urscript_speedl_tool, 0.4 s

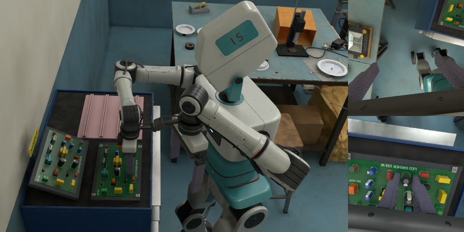R -88 1161 1053, 0 100 0, 1 0 -100, 28. L 89 880 793, 0 100 0, -40 0 92, 128. Base. Camera 1202, 4 65 76, 100 -7 0

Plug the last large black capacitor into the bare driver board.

speedl(in_tool([-0.007, -0.024, -0.096, 0.00, 0.00, 0.07]), a=5) # right
rq_move(198) # right
speedl(in_tool([0.000, 0.000, 0.000, 0.00, 0.00, 0.00]), a=5) # left
rq_move(0) # left
set_base([0.000, 0.000, 0.000])
